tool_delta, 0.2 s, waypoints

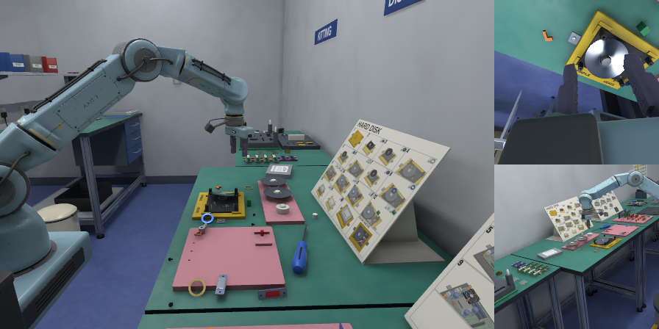R -44 240 985, -1 100 1, 67 1 -74, 47. Base. Camera 1219, 0 29 96, 100 0 0

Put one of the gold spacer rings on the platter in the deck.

R503497538499499494500
